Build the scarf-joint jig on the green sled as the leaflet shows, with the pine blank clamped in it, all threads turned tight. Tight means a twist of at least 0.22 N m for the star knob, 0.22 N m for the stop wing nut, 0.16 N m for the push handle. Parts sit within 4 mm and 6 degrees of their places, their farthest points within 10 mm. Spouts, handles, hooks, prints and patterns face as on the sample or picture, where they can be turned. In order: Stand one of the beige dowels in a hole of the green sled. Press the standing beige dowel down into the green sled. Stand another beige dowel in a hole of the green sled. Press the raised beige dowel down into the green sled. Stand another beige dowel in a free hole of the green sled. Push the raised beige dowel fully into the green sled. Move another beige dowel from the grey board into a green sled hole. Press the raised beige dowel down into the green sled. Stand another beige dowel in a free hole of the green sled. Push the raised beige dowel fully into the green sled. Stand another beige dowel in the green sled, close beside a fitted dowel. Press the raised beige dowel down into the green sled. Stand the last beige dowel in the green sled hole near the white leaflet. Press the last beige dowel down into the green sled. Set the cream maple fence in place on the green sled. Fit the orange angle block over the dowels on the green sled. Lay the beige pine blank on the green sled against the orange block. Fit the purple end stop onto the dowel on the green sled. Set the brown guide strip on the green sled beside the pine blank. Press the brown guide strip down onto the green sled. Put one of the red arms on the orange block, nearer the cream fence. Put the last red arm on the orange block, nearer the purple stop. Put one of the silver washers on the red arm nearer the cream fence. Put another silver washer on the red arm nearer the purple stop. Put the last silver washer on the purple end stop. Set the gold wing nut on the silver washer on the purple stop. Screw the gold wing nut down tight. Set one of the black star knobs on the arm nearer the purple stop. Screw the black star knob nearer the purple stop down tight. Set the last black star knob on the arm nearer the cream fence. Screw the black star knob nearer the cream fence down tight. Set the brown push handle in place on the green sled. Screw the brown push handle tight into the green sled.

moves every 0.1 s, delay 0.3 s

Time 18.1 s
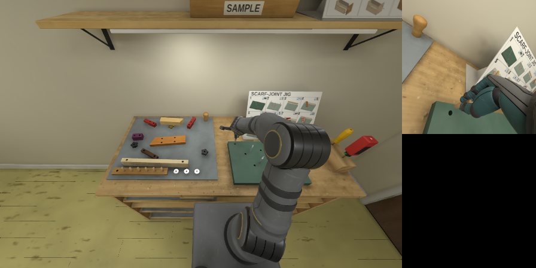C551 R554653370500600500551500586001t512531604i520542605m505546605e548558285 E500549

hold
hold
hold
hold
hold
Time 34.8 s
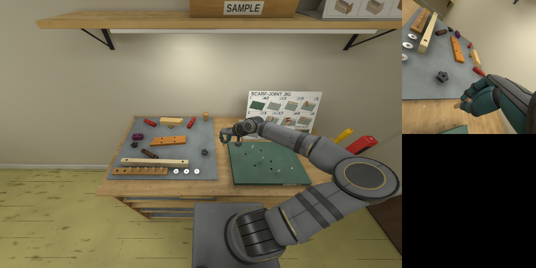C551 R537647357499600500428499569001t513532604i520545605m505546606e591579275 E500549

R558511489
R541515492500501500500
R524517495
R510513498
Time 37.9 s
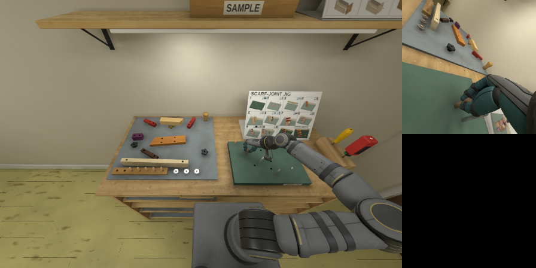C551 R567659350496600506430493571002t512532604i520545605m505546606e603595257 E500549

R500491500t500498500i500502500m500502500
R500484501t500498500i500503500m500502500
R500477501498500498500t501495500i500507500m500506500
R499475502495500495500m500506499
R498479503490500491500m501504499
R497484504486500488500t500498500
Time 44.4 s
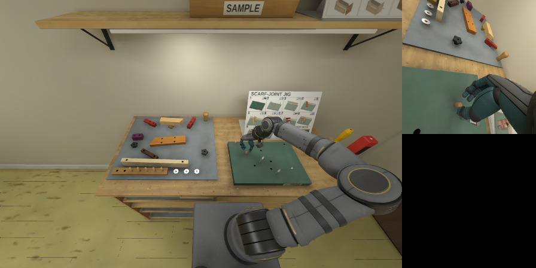C551 R565654351520596481432528568020t513522605i520554605m505556605e594581272 E500549

R427497497503497503500e480488520
R426499497503496503500
R427500497503496504500
R427500496503496504500
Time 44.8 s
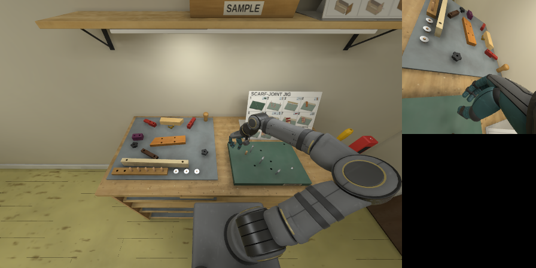C551 R546650351519597482431526567019t513524604i520554605m505555605e589576275 E500549

R427500495503496504500
R427500494503496504500
R426500493503496504500e466493525
R427500492503496504500
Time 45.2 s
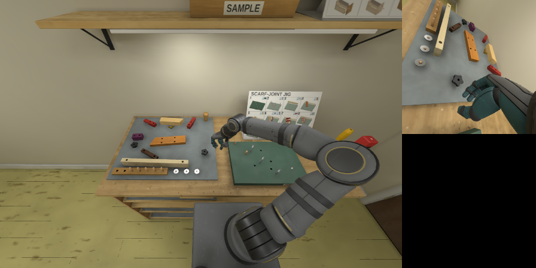C551 R523650350516598486427522565018t513524604i520554605m505555605e582572282 E500549

R427499490503496504500
R428499489503496504500
R427499487503496504500
R428499486503495504500
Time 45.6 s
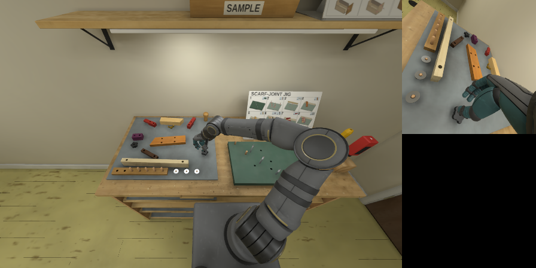C551 R499650348513599490424517562018t513524604i520554605m505555605e571569290 E500549

R428499484503495505500e456501516
R429499483503496505500e456504514
R429499482503496505500
R430500480503496504500
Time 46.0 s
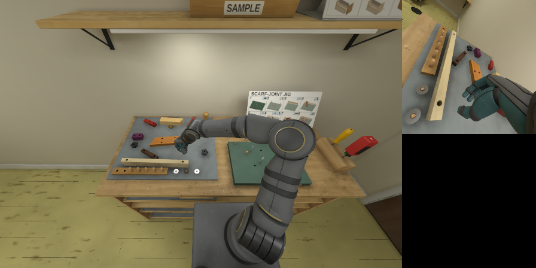C551 R476650344510599493420512559018t513524604i520554605m505555605e557567296 E500549

R430499479503495504500
R430499478503495504500
R430499478502496504500
R430500478502496504500
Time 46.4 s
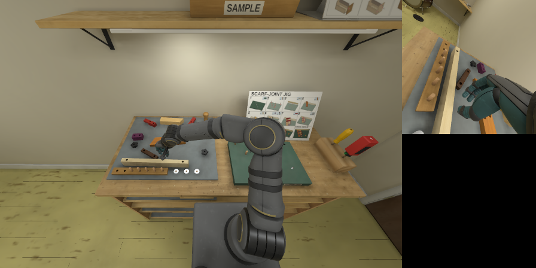C551 R454650338506600496417507556018t513524604i520554605m505555605e543569300 E500549

R430503479502497504500e449524503
R433509479e449528501
R446523483e455531501
R462535488501499501500e462529499
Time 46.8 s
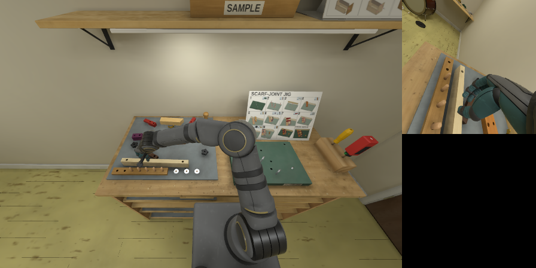C551 R431650332502600498415503552018t513524604i520554605m505555605e527573302 E500549

R479536494e475523500
R491529498
R498517500
R501509500500500501500
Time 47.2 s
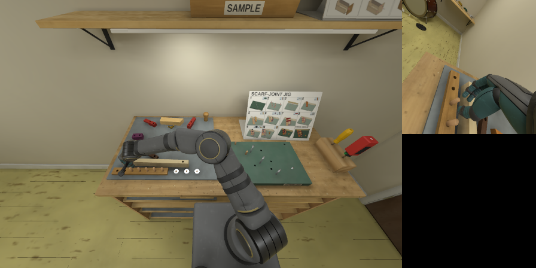C551 R414657327501600500414501551018t513524604i520554605m505555605e512582303 E500549

hold
R501502500
hold
hold
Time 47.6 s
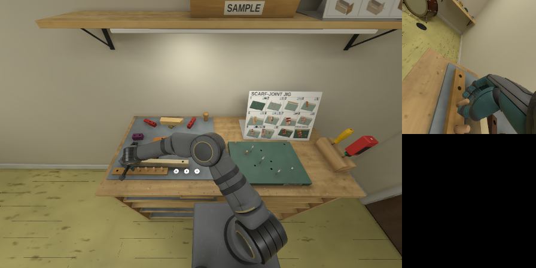C551 R413663326500600500414500550018t513524604i520554605m505555605e508586303 E500549

R501499500
hold
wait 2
Rt500502500i500497500m500498500
Rt500505500i500495500m500495500
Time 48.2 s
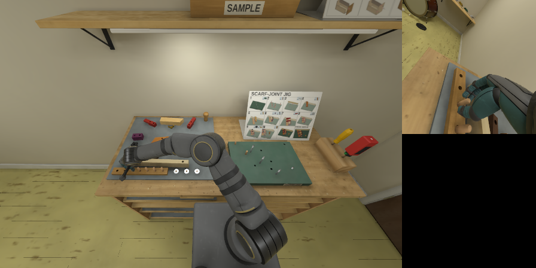C551 R413663326500600500414500550018t513524604i520554605m505555605e508586303 E500549

Ri500495500
Rt500505500i500494500m500495500
Rt500504500i500494500m500495500
Rt500504500i500494500m500495500
Rt500504500i500494500m500495500
Rt500502499i499498499m500499499
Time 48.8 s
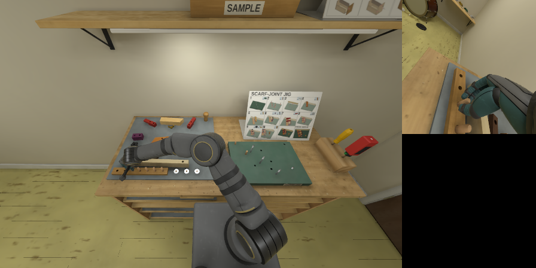C551 R413663326500600500414500550009t513529604i520549606m505550605e508586303 E500549

Rt500506497i499497498m500498498
Rt501510496i498497498m500497497
R501498500i500500499m500496498
R501490500m500493498
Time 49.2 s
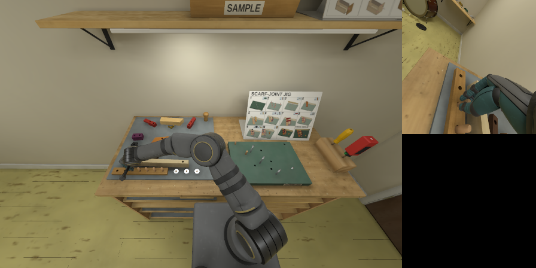C551 R413663326500600500414500550003t513530605i521544606m505547606e508586303 E500549

R502479501t500508498i500499499m500493498
R510464506
R520454512
R536457520
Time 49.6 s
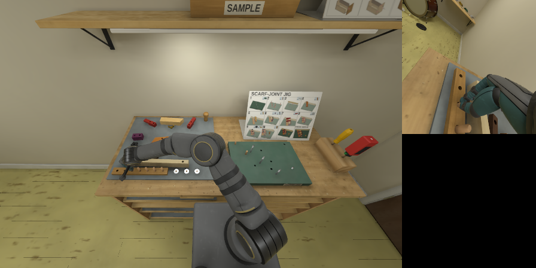C551 R413663326500600500414500550000t514532604i519540605m506548605e509586303 E500549

R549469527
R559483533e550482508
R563493536e551488509
R564497537e551493508
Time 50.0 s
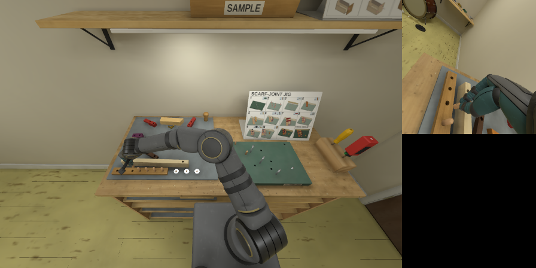C551 R417651329500600500414500550000t513531604i519538604m506547606e515580302 E500549

R564499537e550496506
R565500536e550500505
R565500536e550503504
R566500534e551506502
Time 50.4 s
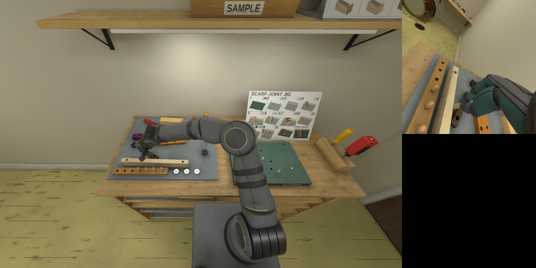C551 R436647340500600500414500550000t513531604i519538604m506547606e531575305 E500549

R567500532e551508500
R569500528e552509496
R570499524e552510493
R571499519
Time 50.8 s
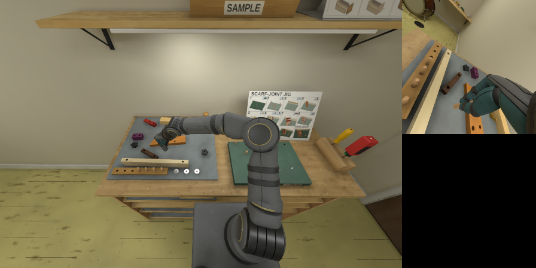C551 R456647351500600500414500550000t513531604i519538604m506547606e546575306 E500549

R572499514
R573500509
R573500503
R573500498e549513470
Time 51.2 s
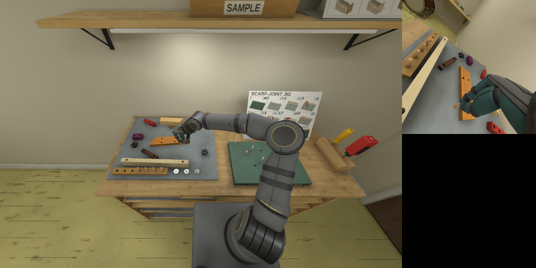C551 R478647359500600500414500550000t513531604i519538604m506547606e563578304 E500549

R573500493e548514466
R573500488e546515461
R572500483t502509497e542514456
R570500479e537514452
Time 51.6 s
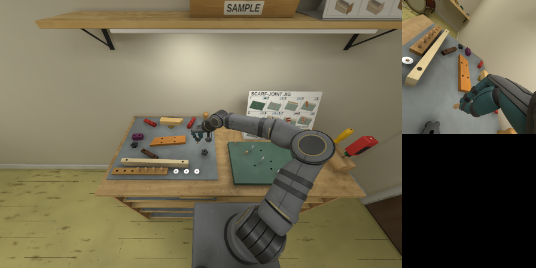C551 R500647361500600500414499550000t513531604i519538604m506547606e579581296 E500549

R569500475e533515449
R568500472e529516447
R567500470e524517446
R566500469e519517446
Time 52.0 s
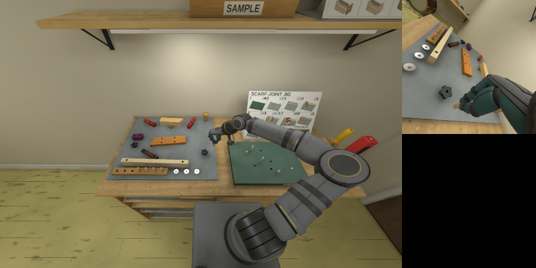C551 R523647356499600501414499550000t514531604i519539604m506547606e593586283 E500549

R566500469e515519446
R566500470
R566502470
R562506471
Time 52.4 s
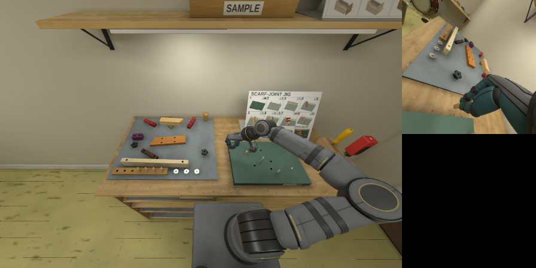C551 R544647347499600501414499550000t514531604i519539604m506547606e601591266 E500549

R555511474
R539516482
R523517490
R510514496
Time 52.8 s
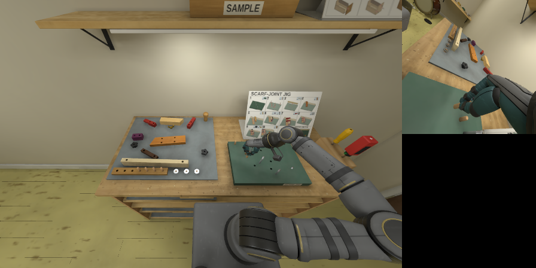C551 R565647337499600501414499550000t514531604i519539604m506547606e604597250 E500549

hold
Ri500500499m499493496
hold
hold
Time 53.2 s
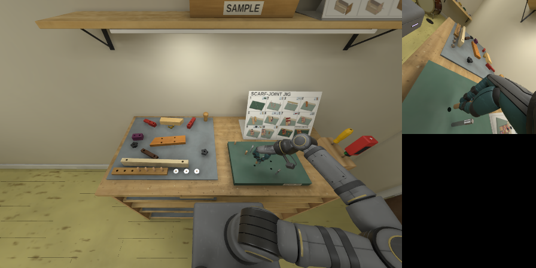C551 R575652333500600501414499550000t514531604i519539604m506547606e604600244 E500549

hold
hold
R499500501
hold
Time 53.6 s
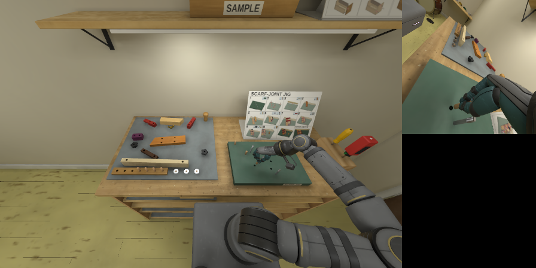C551 R575653332500600500414500550000t514531604i519539604m506546605e604600244 E500549

hold
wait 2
Rt500509497m499495497
hold
hold
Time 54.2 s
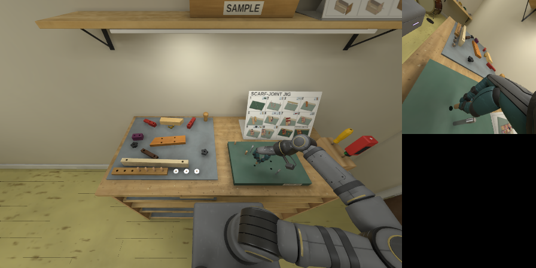C551 R575653332500600500414500550000t515531604i519539604m506546605e604600244 E500549

R500503501502500502500
R500507500503500503500
R500511500503500503500
R500512500
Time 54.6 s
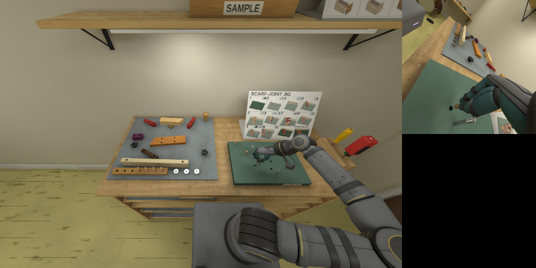C551 R575653332500600500414500550000t514531604i519539604m505546604e604600244 E500549

R500510500
R500508500
R500506501t499509497i500500499m500496498
R500505501
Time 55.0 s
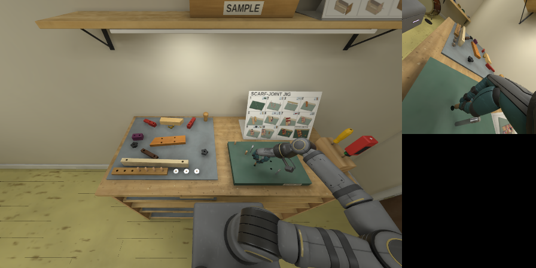C551 R575656332497600503414496550000t514531604i519539604m505546604e604603243 E500549

R500505501
R500505501
hold
R499503501
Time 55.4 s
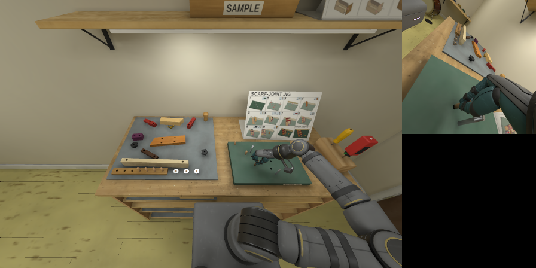C551 R575658332497600503414496550000t514531604i519539604m505547605e605604243 E500549

hold
hold
R500502500
hold
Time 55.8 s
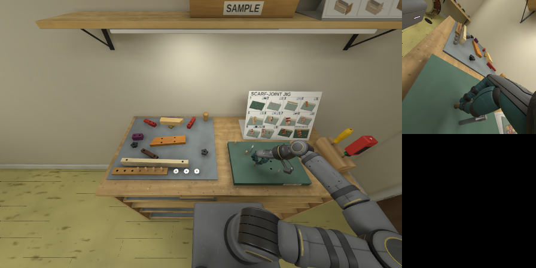C551 R575659333497600503414496550000t514531604i519538604m505547604e605604243 E500549

hold
R500501501t499507498m500497499
R500500501t500502499m500499500
R500499501t500499500i500501500m500501500
R500497501t500499500i500502501
R500491500t500499500i500503501m500502500
R500484500t500498500i501504501m500502500e499498498
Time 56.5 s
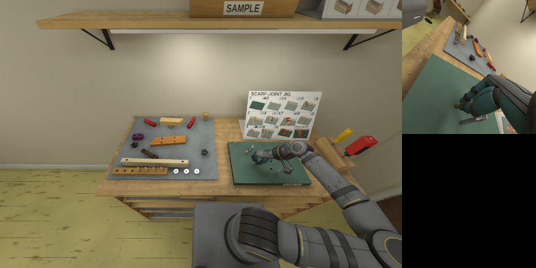C551 R575659333497600503414496550000t514531604i519538604m505547605e605604243 E500549

R499478501498500498500t500494500i501508501m500506500
R499475502497500494500t500495500i501516502m500506500
R498478502493500490500t500498500m500504500
R497483503491500486500i500510500m500500501
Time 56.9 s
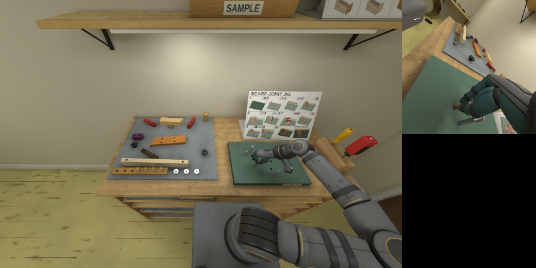C551 R575657332497600503414496550003t513529605i519539605m505549605e605604243 E500549

R496489504489500484500i500503499
R495493505489500483500m500499500
R495497506491500486500
R495499505494500490500
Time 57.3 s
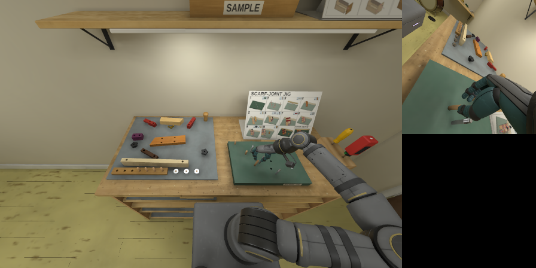C551 R575650333506600498414506550017t513525605i520553606m505554605e603597246 E500549

R497501504497500494500
hold
hold
hold
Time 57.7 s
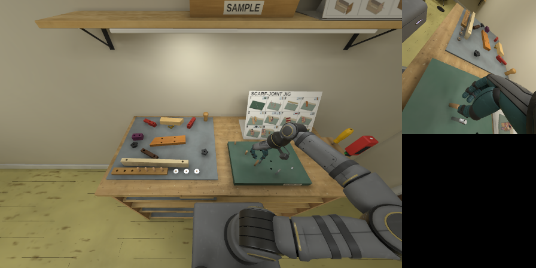C551 R574648334521597487416525549016t513525605i520553606m505553605e600587253 E500549

Rt499503500i500496500m500498501
Rt499505500i500494500m500496501
Rt500505500i500494500m500495500
Rt500505500i500493500m500494500
Rt500505500i500493500m500494500
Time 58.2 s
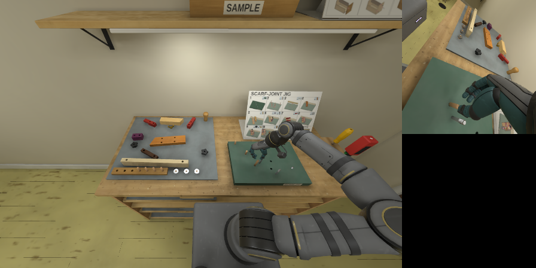C551 R574649334524596486417528548015t513526605i520552606m505553605e600586254 E500549

Rt500505500m500494500
Rt500505500m500495499
Rt500504499i500498499m500497499
Rt501508497i499497499m500496498
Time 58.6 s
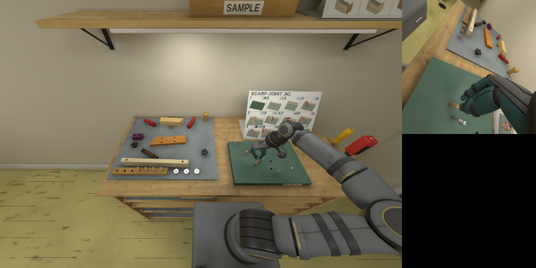C551 R574649334524596486417528548002t513531605i520545606m505547606e600586254 E500549

Rt501504498i500499499m500498499
Rt501505498m500498499
hold
hold
Rt501504499i500501500m500500499
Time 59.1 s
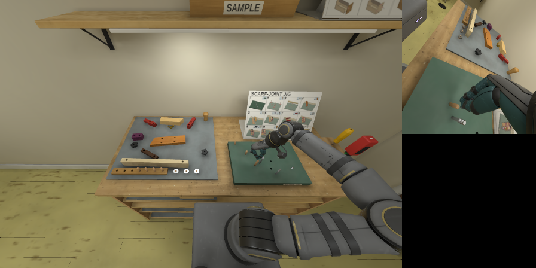C551 R574649334524596486417528548000t512534604i520540605m505542605e600586254 E500549

Rt501497500i501508501m500506500
Rt501490500i501514502m500512501
Rt500488500i501515501m500513501
hold
Rt500495500i500509498m500505500
Ri500505499
hold
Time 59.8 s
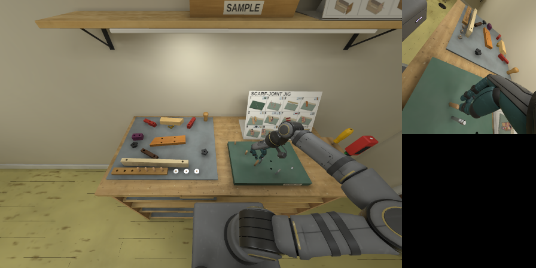C551 R574649334524596486417528548010t513527604i520549607m506552605e600586254 E500549

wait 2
R501501500501500502500
R503504499503500506500
R505506498506500511500
R507509498509500516500
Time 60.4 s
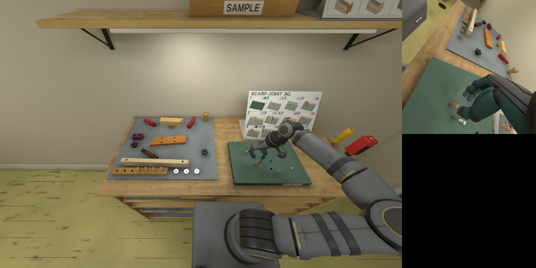C551 R574649334524596486417528548022t513522604i520557606m506557605e600586254 E500549

R507511498510500517500
R506515498509500516500
R505516499506500511500
R503515499
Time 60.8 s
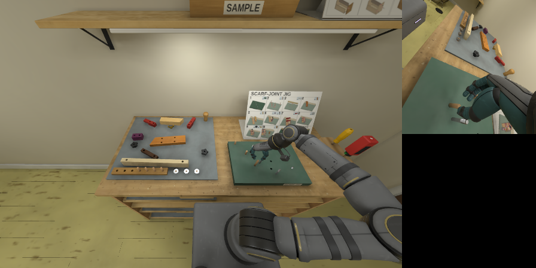C551 R575650334515598491415517549022t513522604i520557606m506557605e602591251 E500549

R501511500
hold
hold
hold
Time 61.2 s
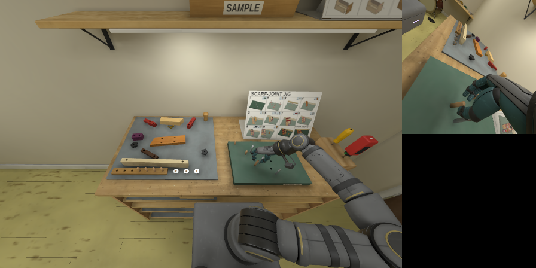C551 R576655333501600499413501550022t513522604i520557606m506557605e604600246 E500549

hold
Rt500506500i500494500m500495500
hold
Ri500494500m500494500
Rt500505500i500493500m500494500
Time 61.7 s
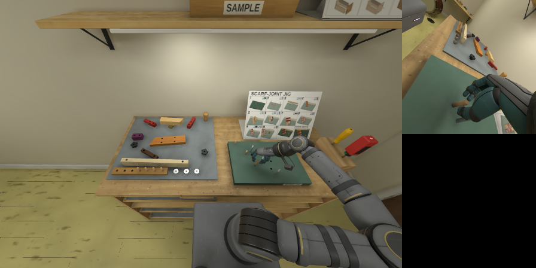C551 R576657333500600500414500550022t513522604i520557606m506557605e604601245 E500549

Rt500504500i500494500m500494500
Rt500504500i500493500m500494500
Rt500499500i500494500
Rt500504498i499497498m500498498
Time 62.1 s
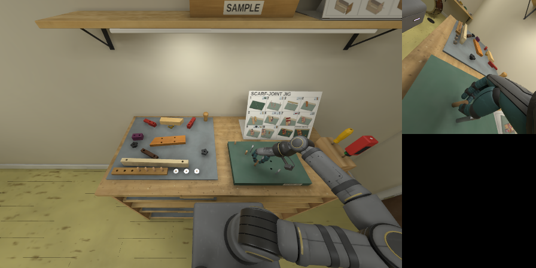C551 R576657333500600500413500550008t513529605i520549606m506549606e604601246 E500549

Rt501508497i498497498m499496497
Rt501510497m499497498
Rt500508498i500499499
R499499500501500500500t500506498i500498499
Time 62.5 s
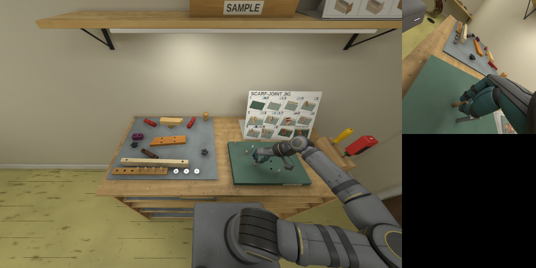C551 R576657333500600500413500550003t513529604i520543606m506547606e605601246 E500549

R498499500i500497499m500496498
R497499499
R497500499e501504498
R497500498
